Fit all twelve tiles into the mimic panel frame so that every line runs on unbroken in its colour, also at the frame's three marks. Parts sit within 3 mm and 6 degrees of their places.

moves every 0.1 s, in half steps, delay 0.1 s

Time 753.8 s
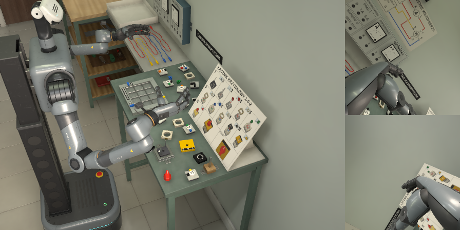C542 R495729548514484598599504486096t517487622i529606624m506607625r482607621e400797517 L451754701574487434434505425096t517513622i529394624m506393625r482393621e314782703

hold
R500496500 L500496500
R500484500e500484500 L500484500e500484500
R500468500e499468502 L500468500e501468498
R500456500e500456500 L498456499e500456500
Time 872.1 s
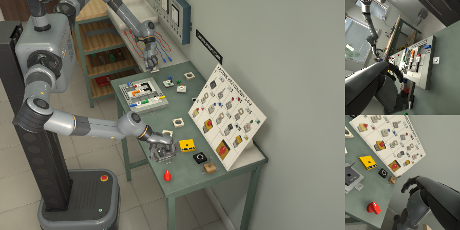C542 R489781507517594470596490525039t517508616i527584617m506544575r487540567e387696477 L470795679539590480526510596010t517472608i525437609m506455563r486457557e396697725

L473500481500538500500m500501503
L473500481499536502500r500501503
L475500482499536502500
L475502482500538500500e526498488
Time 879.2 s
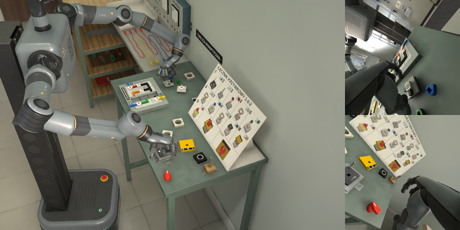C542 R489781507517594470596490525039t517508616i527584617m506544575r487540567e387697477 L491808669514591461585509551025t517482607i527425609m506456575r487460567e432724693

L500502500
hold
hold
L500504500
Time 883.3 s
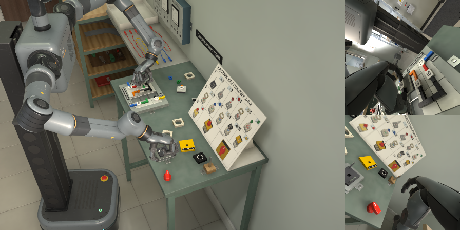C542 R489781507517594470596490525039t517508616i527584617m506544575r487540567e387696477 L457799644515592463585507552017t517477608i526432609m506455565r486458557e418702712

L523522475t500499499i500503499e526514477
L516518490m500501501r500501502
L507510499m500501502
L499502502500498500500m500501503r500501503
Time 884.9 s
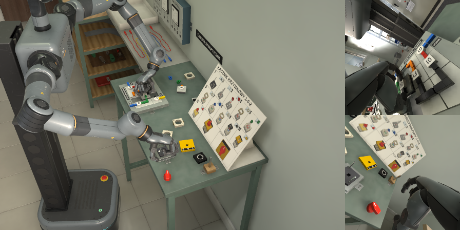C542 R489781507517594470596490525039t517508616i527584617m506544575r487540567e387696477 L461809638516591461585508553016t517477608i526432609m506456567r487458560e424710706

L500512500
hold
L500502500
hold
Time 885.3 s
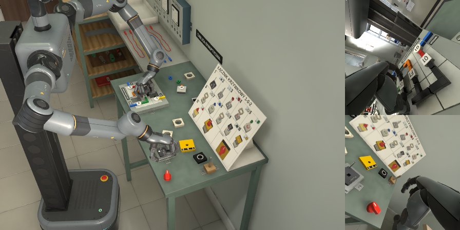C542 R489781507517594470596490525039t517508616i527584617m506544575r487540567e387696477 L461811638516591461585508553016t517477608i526432609m506456567r487458560e424711706

hold
Li500502500
Lt500499500i500501500
Lt500501500i500499500
Lt500502500i500498500
L500500500t500503500i500497500
Lt500504500i500497500
Li500497500
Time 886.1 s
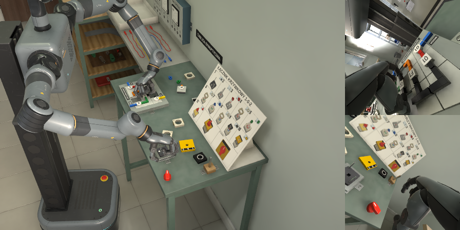C542 R489781507517594470596490525039t517508616i527584617m506544575r487540567e387696477 L461811638516591461585508553019t517479608i526430609m506456567r487458560e424711706

Lt500501500
hold
L500498500
L500490500
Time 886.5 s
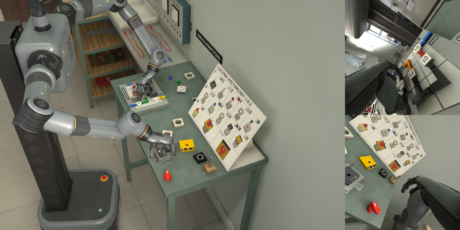C542 R489781507517594470596490525039t517508616i527584617m506544575r487540567e387696477 L461811638516591461585508553023t517481608i526427609m506456567r487458560e424711706

L500480500m500500502r500501502
L504474502500496500500m500500505r500501504
L511470505500488500500m500500506r500501505
L520470509500478500500t501498500i500501500m500500506r500501505
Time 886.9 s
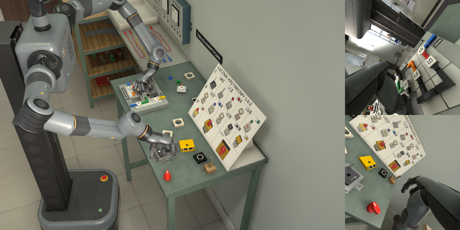C542 R489781507517594470596490525039t517508616i527584617m506544575r487540567e387696477 L462807638517591462583508555023t517481608i526427609m506456570r487459562e424709707

L526478510499468502500t501496499i500504499m500500502r500500502
L530486512499464502500t501499500i500501500m500500502r500500502
L532490512500462500500t500497499i500503499m500500499r500500499
L530492512500462500500t500501500i500501500m500500501r500500501
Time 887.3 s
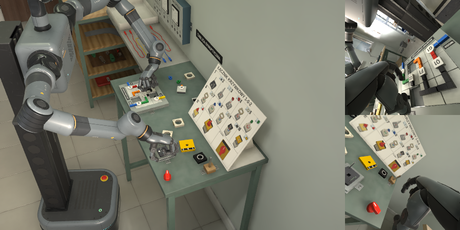C542 R489781507517594470596490525039t517508616i527584617m506544575r487540567e387696477 L468802641525591467568508573019t518479607i526429609m506456574r487459566e420706711

L532492512500462500500t499500500i500500501
L532494512498464499500t500501501i500499501
L530496512498464499500
L530496512500464500500
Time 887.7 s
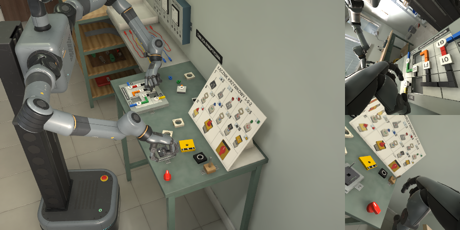C542 R489781507517594470596490525039t517508616i527584617m506544575r487540567e387696477 L475801644533591474545509589019t517479608i526430609m506456575r487459567e416706714

L533496511500462500500
L533498511500462500500
L530498512500464500500
L533498511501464498500
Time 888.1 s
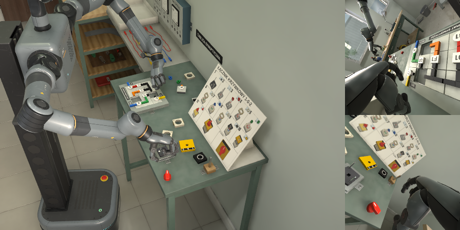C542 R489781507517594470596490525039t517508616i527584617m506544575r487540567e387696477 L482800647538591485518509598019t517479608i526429609m506456575r487459567e413706717

L533500511501464498500
L531502510498462499500
L533500511498462499500
L532502512500464500500
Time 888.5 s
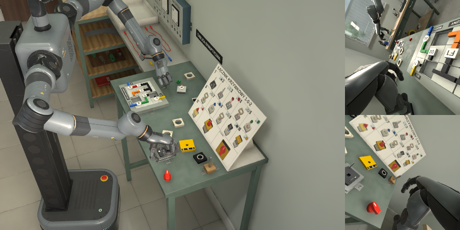C542 R489781507517594470596490525039t517508616i527584617m506544575r487540567e387696477 L489801649541591496490510599019t517479608i526429609m506456575r487459567e411708718

L533500511500464500500
L533502511500462500500
L533504509501462498500
L533506511501464498500
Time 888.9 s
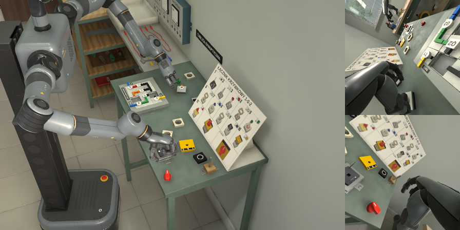C542 R489781507517594470596490525039t517508616i527584617m506544575r487540567e387696477 L497801652540591507462509592019t517479608i526429609m506456575r487459567e411710718

L533506511500464500500
L534506512500464500500
L534510512500464500500
L531512510499466497500
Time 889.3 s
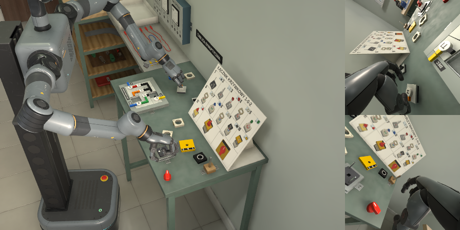C542 R489781507517594470596490525039t517508616i527584617m506544575r487540567e387696477 L504803656536591518439509578019t517479608i526429609m506456575r487459567e413714716

L527516508501470498500
L517518506501480498500
L510518502501490498500
L502518501
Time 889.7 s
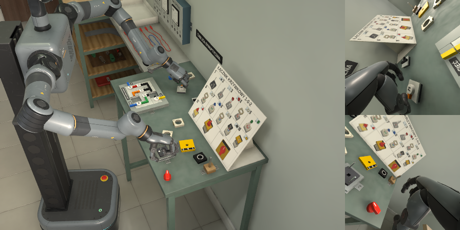C542 R489781507517594470596490525039t517508616i527584617m506544575r487540567e387696477 L509806657533591524425510565019t517479608i526429609m506456575r487459567e416720713

L500508500500500500500
hold
hold
L498504499
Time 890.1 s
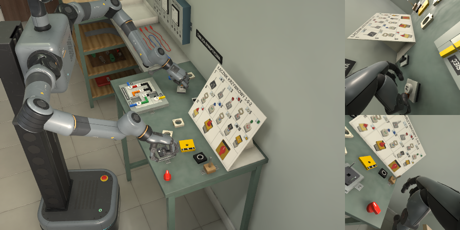C542 R489781507517594470596490525039t517508616i527584617m506544575r487540567e387696477 L509808657533591524424510565019t517479608i526429609m506456575r487459567e416722712

L499508502
L499514502
L500518500
L500516500
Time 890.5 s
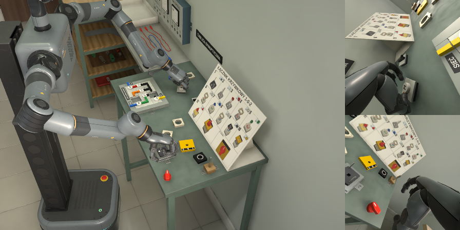C542 R489781507517594470596490525039t517508616i527584617m506544575r487540567e387696477 L509810657533591524424510565019t517479608i526429609m506456575r487459567e416723712

L500510500
L500506500
hold
hold
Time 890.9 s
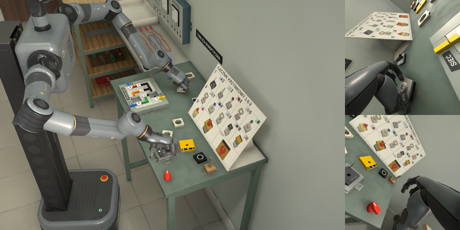C542 R489781507517594470596490525039t517508616i527584617m506544575r487540567e387696477 L509812657533591524424510565019t517479608i526429609m506456575r487459567e416725711

L500502500t500497500i500503500
Lt500495500i499505500
Li499505500
Li499505500
Lt500498500i499505500
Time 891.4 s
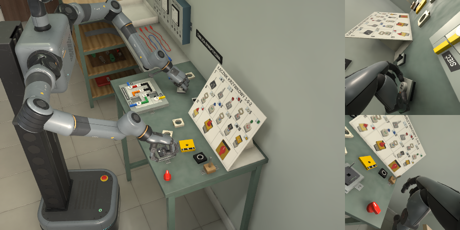C542 R489781507517594470596490525039t517508616i527584617m506544575r487540567e387696477 L509812657533591524424510565013t517475608i526434609m506456575r487459567e416726711

Lt500498500i499505500
Lt500502499i500501499
Lt501499499i500502499m500500499r500500499
Lt501496498i500504497m500500497r500500497
Lt501497499i500502499
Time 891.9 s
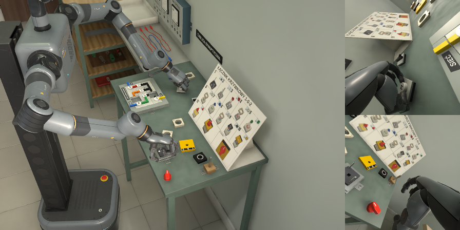C542 R489781507517594470596490525039t517508616i527584617m506544575r487540567e387696477 L509812657533591524424510565012t517475607i525437609m506456575r487459567e416726711

Li500503499m500500497r500500497
Lt500499500m500500497r500500497
Lm500500497r500500497
Lm500500497
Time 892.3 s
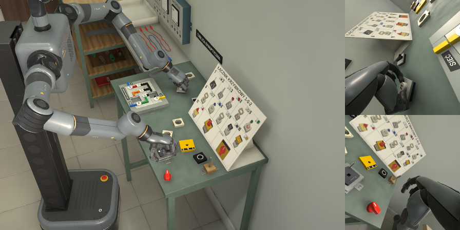C542 R489781507517594470596490525039t517508616i527584617m506544575r487540567e387696477 L509812657533591524424510565010t517473607i525437609m506456570r487459562e416726711

hold
L500498500
L500492500
L500480500
L492462498500498500500
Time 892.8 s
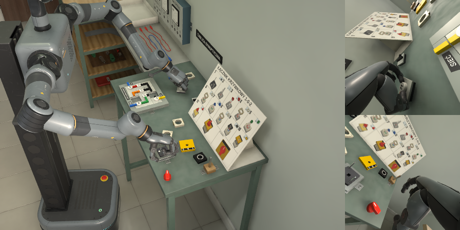C542 R489781507517594470596490525039t517508616i527584617m506544575r487540567e387696477 L509812657533591524424510565010t517473608i525437609m506456568r487459561e416725711

L479450493500496500500
L453448483500490500500
L425454472500482500500
L412464466500478500500r500499499
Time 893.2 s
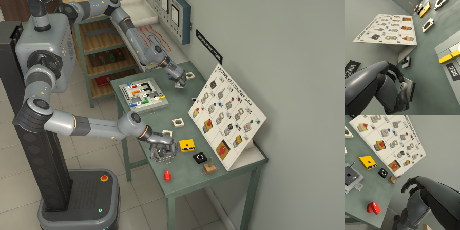C542 R489781507517594470596490525039t517508616i527584617m506544575r487540567e387696477 L504802656532591526422510562010t517473608i525437609m506456568r487459561e413719715

L406476465500476500500t501498499i500504499m500500499
L404486464500476500500t501497498m500499498r500499498
L405492463502476501500i500505498m500500497r500499498e499516497
L405498463502476501500t501496498i500506497m500500497r500499498e506522492
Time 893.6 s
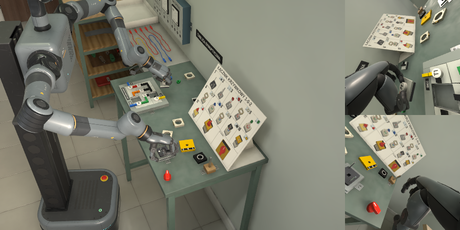C542 R489781507517594470596490525039t517508616i527584617m506544575r487540567e387696477 L484796648528591530413511547010t517473608i525437609m506456567r487458560e408719718

L405502463500476500500m500500498r500499498e506536487
L403510462499476502500m500499498e507552479
L406514465501476503500e511558472
L421522470502480501500r500500499e509558471
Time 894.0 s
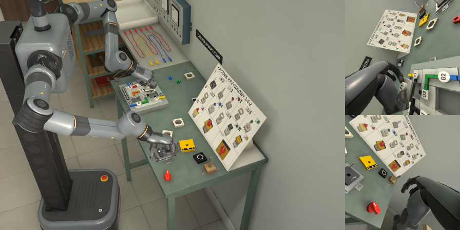C542 R489781507517594470596490525039t517508616i527584617m506544575r487540567e387696477 L460797639521591535405510529009t517472607i525437609m506455564r486457557e410729714

L440526477500484500500e506552472
L463526485500490500500t500497499
L483520494
L494512499
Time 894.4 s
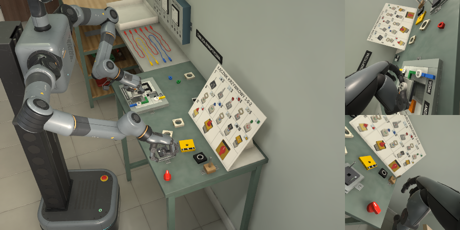C542 R489782507517594470596490525039t517508616i527584617m506544575r487540567e387697477 L449801635517591537403511520010t517472607i525437609m506455563r486457556e410737711

Lt501499499i500504499
Lt501500499i500503499m500501502r500500502
Lm500501503r500501502
Lr500501503
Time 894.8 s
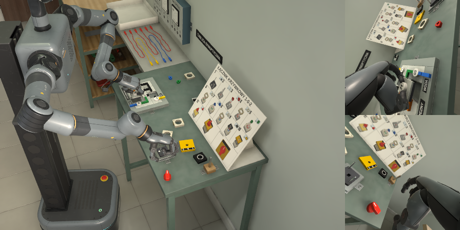C542 R489781507517594470596490525039t517508616i527584617m506544575r487540567e387697477 L448803635517591537402510519010t517473607i525437609m506455564r486457557e410738710

L500506500500498500500m500500502
L500514500499496497500
L500518500
L500520500498498499500
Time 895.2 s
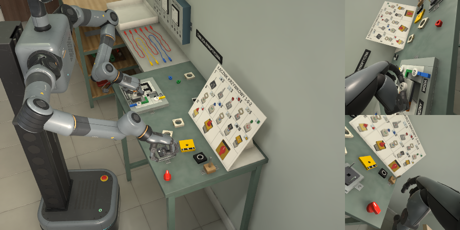C542 R489781507517594470596490525039t517508616i527584617m506544575r487540567e387697477 L448804635517591537402511518010t517473607i525437609m506456567r487458559e410739709

L500518500
L500516500
L500514500
L500514500
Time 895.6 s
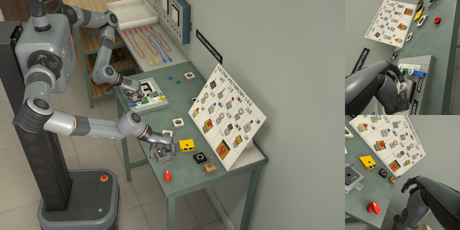C542 R489781507517594470596490525039t517508616i527584617m506544575r487540567e387697477 L449809635517591537402512517010t517473607i525437609m506456567r487458560e409741709

L500514500
L498514499
hold
L500502500m500500501
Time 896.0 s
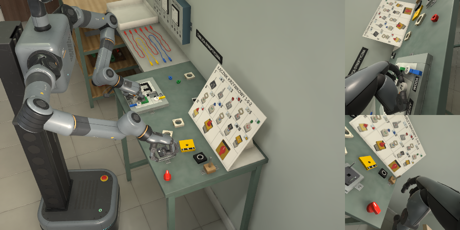C542 R489781507517594470596490525039t517508616i527584617m506544575r487540567e387697477 L448811635517591537402512517010t517473607i525437609m506456567r487458560e409742708

Lt501498500
Li500504498m500500499
Li500503499r500500499
Lt500500499i500501500m500500499r500500499
L500500500t500501500i500499500m500500501r500500501
Lt500502500r500500501
Lt500503500i500498500
Lt500503500i500497500
Lt500504500i500496500
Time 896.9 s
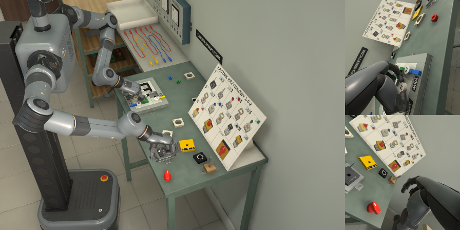C542 R489781507517594470596490525039t517508616i527584617m506544575r487540567e387697477 L448811635517592536402512517012t516475607i525436609m506456567r487458560e409742708

hold
Lt501503500i500499500
hold
L502496501
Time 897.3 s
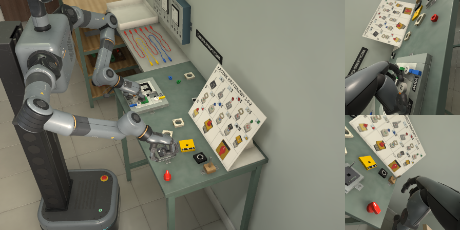C542 R489781507517594470596490525039t517508616i527584617m506544575r487540567e387697477 L448811635517591537402512517018t516479607i526433609m506456567r487458560e409742708

L502488501
L509478500497498501500t500499500i500498500m500500502r500501501e507484503
L529468500492494503500t500497500m500501504r500501504
L551464499488492503500t500501500i500495500m500500505r500501505
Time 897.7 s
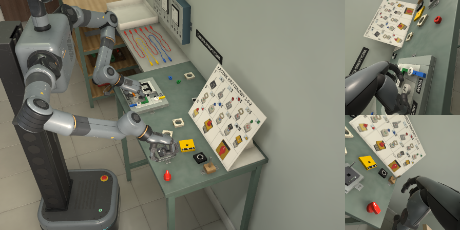C542 R489781507517594470596490525039t517508616i527584617m506544575r487540567e387696477 L450808635516592535402511516018t517479607i526432609m506456568r487459560e410741709

L575468500482488505500t500507501i501490500m500500505r500501505
L592472501477484507500t500511504i501489504e516472503
L601478501474482508500m500500502r500500502e519476498
L604482500473482505500m500500501e519484493
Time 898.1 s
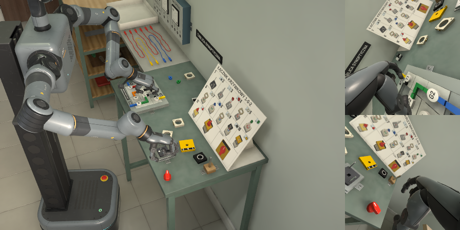C542 R489781507517594470596490525039t517508616i527584617m506544575r487540567e387697477 L467801635509597523400508504030t517486609i527422611m506456574r487460566e412735710

L601488501472482503500e516492490
L601492501472482503500e518498484
L601498501472482503500e521502479
L603500501471482500500e521508474
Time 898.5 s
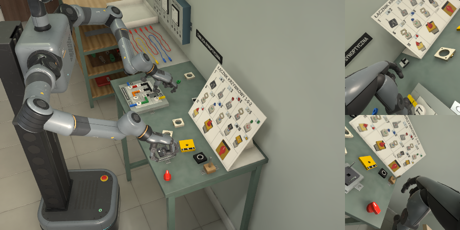C542 R489781507517594470596490525039t517508616i527584617m506544575r487540567e387696477 L492799634503600501401503487034t517488611i527420613m506456575r487460566e418733706

L603504501472482498500e521514470
L601510501472482498500e523516464
L599516500472482498500e526518457
L597520501475482497500e525520452
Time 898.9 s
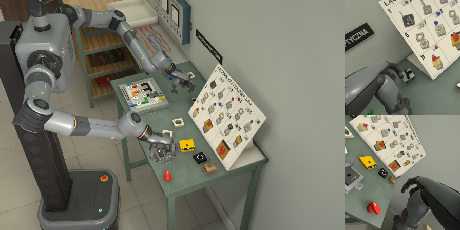C542 R489781507517594470596490525039t517508616i527584617m506544575r487540567e387697477 L512801634504598482403499475034t517488611i527420613m506456575r487460566e422735701

L579528501480486495500e520524452
L556532502485490495500e512522459
L530532501491494496500
L509526500
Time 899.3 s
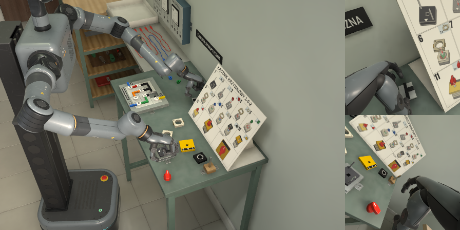C542 R489781507517594470596490525039t517508616i527584617m506544575r487540567e387696477 L528806633508595469406497466034t517488611i527420613m506456575r487460566e426739691

L498516499
L497506501
hold
hold
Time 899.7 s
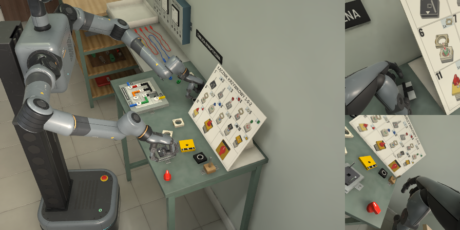C542 R489781507517594470596490525039t517508616i527584617m506544575r487540567e387696477 L528809633509595469406497466034t517488611i527420613m506456575r487460566e426741689

L497504501
L497510501
L498516499
L500518500
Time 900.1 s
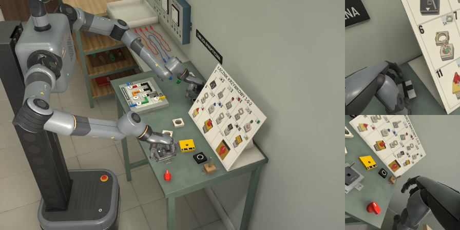C542 R489781507517594470596490525039t517508616i527584617m506544575r487540567e387696477 L528810634509595469406498466034t517488611i527420613m506456575r487460566e426742689

L500516500
L500510500
L500504500
hold
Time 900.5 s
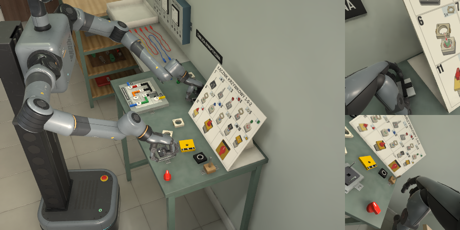C542 R489781507517594470596490525039t517508616i527584617m506544575r487540567e387696477 L528813633509595469406498466034t517488611i527420613m506456575r487460566e426743687

hold
Lt500497497i500502496
Lt501495496i500505496
L500500500t500495497
Lt500496499i500504499
Li500501500
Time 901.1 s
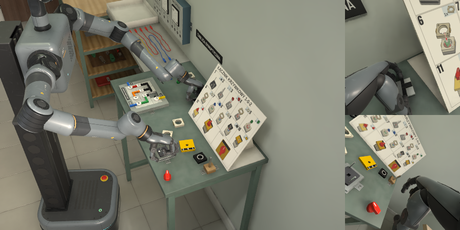C542 R489781507517594470596490525039t517508616i527584617m506544575r487540567e387696477 L528814633509595469406498466027t517484608i527424609m506456575r487460566e426743687

Li500503499
Lt501495499i500505498m500500497r500500497
Lt501494499i500506498
Lm500500497r500500497
